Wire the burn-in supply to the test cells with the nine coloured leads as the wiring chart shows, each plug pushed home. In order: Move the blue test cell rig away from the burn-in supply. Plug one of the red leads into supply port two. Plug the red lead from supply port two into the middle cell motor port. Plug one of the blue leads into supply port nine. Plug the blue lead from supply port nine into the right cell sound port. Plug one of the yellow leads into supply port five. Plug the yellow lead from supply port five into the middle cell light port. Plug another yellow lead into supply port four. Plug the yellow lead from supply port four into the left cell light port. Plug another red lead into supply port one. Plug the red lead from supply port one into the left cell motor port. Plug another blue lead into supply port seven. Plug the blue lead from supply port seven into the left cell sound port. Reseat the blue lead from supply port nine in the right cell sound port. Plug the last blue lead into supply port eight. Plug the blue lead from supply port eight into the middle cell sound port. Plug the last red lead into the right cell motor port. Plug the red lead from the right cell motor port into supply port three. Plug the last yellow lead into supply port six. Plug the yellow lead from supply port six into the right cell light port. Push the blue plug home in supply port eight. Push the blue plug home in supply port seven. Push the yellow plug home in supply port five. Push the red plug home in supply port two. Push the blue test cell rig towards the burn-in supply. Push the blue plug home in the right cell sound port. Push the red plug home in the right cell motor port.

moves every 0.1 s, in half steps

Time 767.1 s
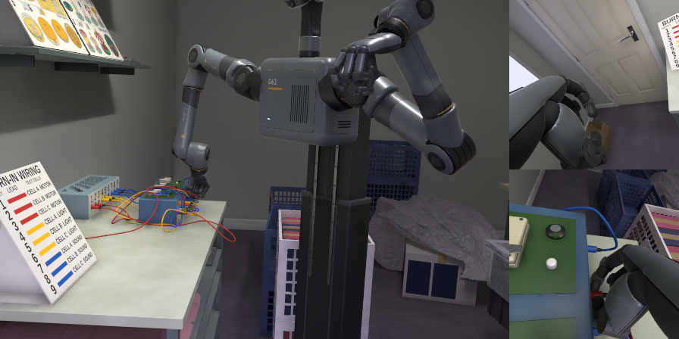C509 R443610760465593494543522588000t513538607i525555610m506545564r486543557e452475745 L549500516484598489580519557010t518472607i526435609m506456575r487460567e618531564

R502502501t503505498i500494497
Rt500499500i500501500
hold
R498502499t500498500i500502500
R500502500t500498500i500502500 L497500501
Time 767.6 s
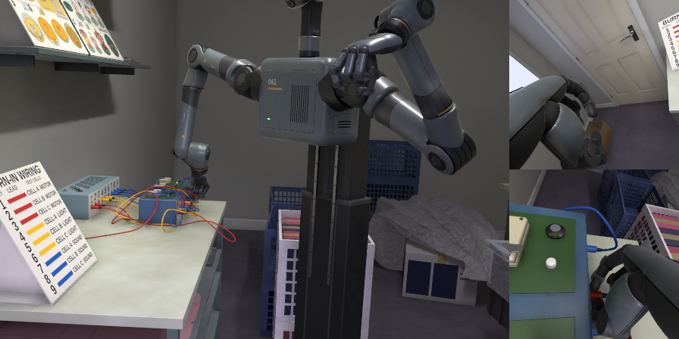C509 R443610760464593494542522588000t513535607i525557610m506545564r486543557e452475745 L549500516484598489580519557010t518472607i526435609m506456575r487460567e618531564

Rt501495500i501506499m500500502r500499502
Rt503495500m500499505r500499505
Rt504495500i500503499m500500506r500499505
Rt504496501m500500506r500499506
R501496503t502495500i500502500m500500506r500499505
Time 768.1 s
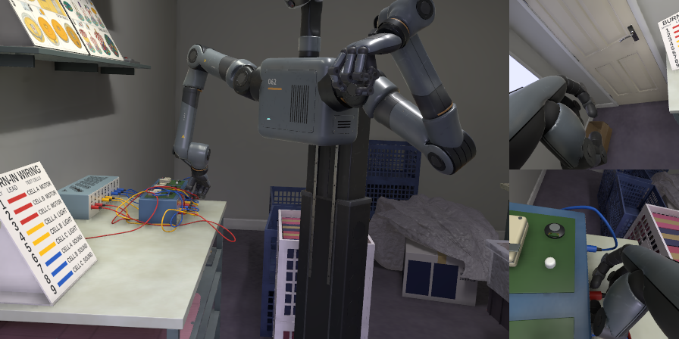C509 R443610760465593494542522588008t517529607i525562609m506544571r487541563e452475745 L549500516484598489580519557010t518472607i526435609m506456575r487460567e618531564

R502482501i500503500r500499504
R510468500m500499503r500500503
R534466499t501498501
R560474500t500500501m500500501r500500501 L503500499
R565480501t500501500
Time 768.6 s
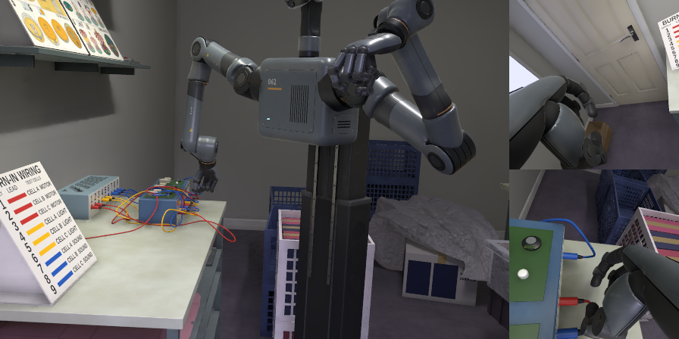C509 R453603760465593494542522588012t517526608i526565609m506544575r487540567e455469745 L549500516484598489580519557010t518472607i526435609m506456575r487460567e618531564

R555484501e514486505
R533490501t500501500
hold
hold
hold
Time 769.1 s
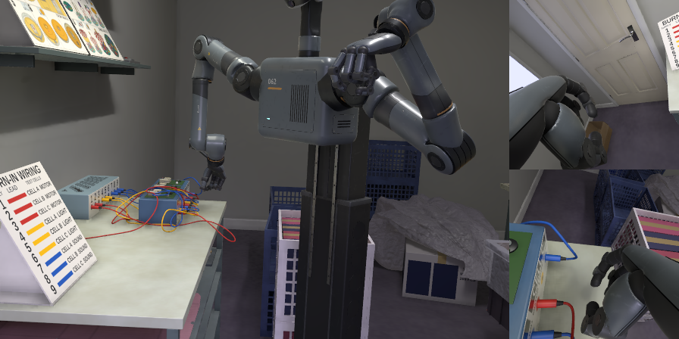C509 R458601760465593494542522588011t517527608i526565609m506544575r487540567e457467745 L549500516484598489580519557010t518472607i526435609m506456575r487460567e618531564

R500472500506500499500
R498440499514502497500
R491410492518502498500
R477396480519504496500
R453410456514508497500
